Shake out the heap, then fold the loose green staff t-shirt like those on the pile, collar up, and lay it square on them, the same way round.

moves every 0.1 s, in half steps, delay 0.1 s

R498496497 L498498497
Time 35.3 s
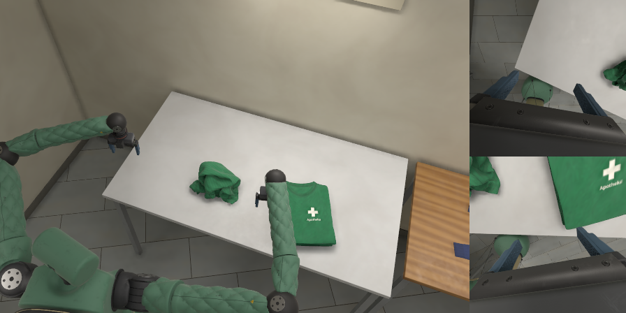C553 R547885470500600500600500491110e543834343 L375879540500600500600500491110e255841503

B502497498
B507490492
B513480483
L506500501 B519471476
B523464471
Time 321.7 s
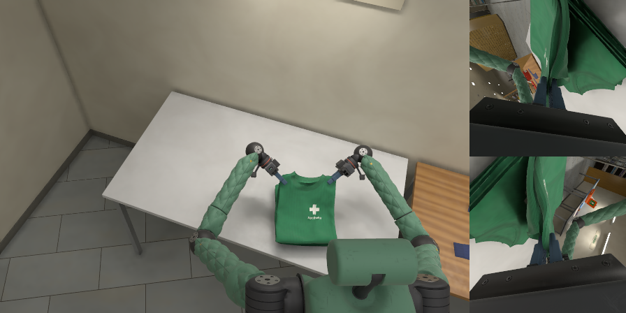C553 R621895510425545452502429430008e711888419 L569895508571551451498571570007e474886423

R500512510494500500500 L500512510492500500500
R500512510494500500500e484490524 L500512510494500500500
R500514510494500500500e490484526 L500514508496500500500
R500514508494500500500e490482524 L500516508494500500500
R500516506494502500500e484490520 L500516506494500500500
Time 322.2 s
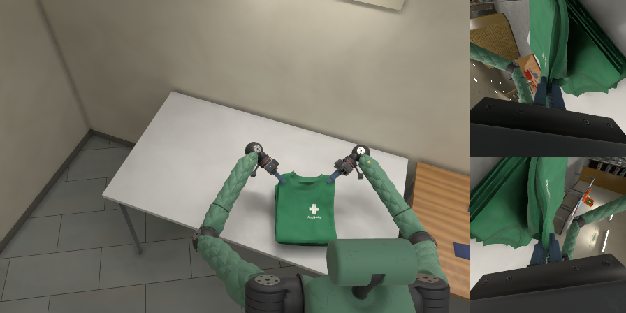C553 R621900514425542449502424435008e709885423 L569900512571547447498576565007e477885426

R498516504496502500500 L498516504494500500500e514486520
R498514502496500500500 L498514502e506480522
R498508500 L498508502498500500500e506480520
Le510488516
R500498498
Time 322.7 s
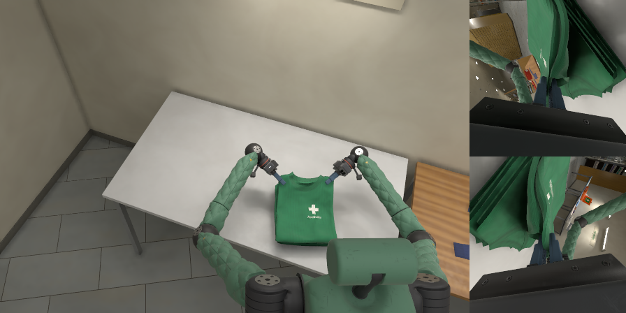C553 R621904515424540448502422437007e708885424 L569904513570545445498578562007e477882428

hold
hold
hold
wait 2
R500502500498500500500 L498502500498500500500
R500508502496500500500 L498508502496500500500
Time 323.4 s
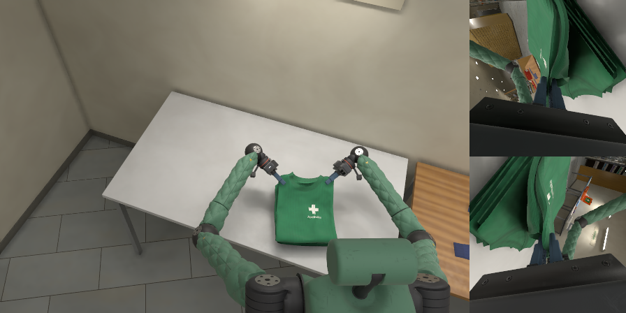C553 R621904515424540448502422438007e708885424 L569904513570545445498578562007e477882428

R498514504494500500500 L500514504494500500500
R500516506494500498500 L500518506494500500500
R500518504494500498500 L500518508494500500500
R500518504492502500500 L498518506494500500500
R498520504492502500500 L500518504492500500500
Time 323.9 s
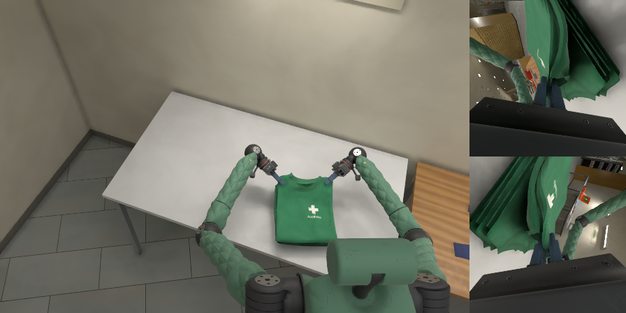C553 R621909517425537446501418442007e705885426 L569909516570542443499581558007e480882429

R498518504494500500500 L500520504492500500500
R500518504494500500500 L498520504494500500500
R500520504494502498500 L498520504494500500500
R498520502494500498500 L500518504494500500500
R498520502494500500500 L500518502494500500500
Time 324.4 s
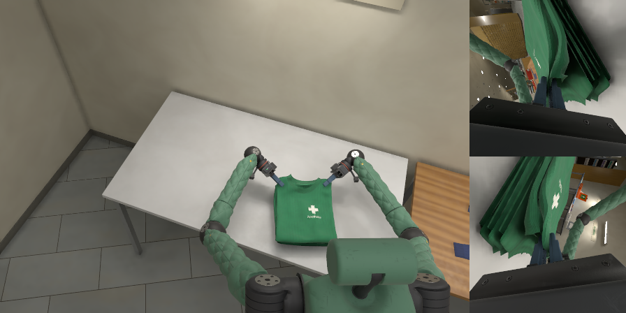C553 R621915519424534445500415447007e702886427 L569915517570538440499585552007e484883431

R498518502496500500500 L500518502496500500500
R500518502496500500500 L498520502496502500500
R500520502494500500500 L498520504494502500500
R500520502494500500500 L500518502494500500500
R498514502 L500514500496500502500
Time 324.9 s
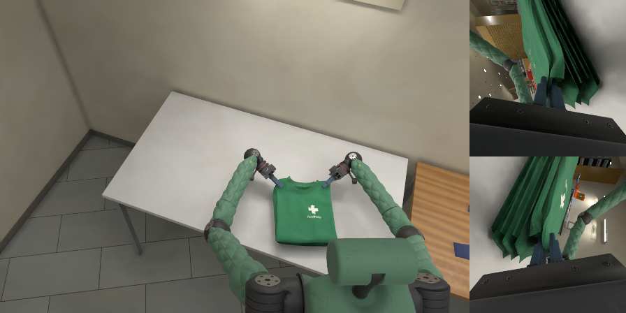C553 R621921520424531443500412452007e698886429 L569921519570534438500588548007e488883433

R498506500498500500500 L498510500498500502500
R498502498
hold
hold
hold
hold
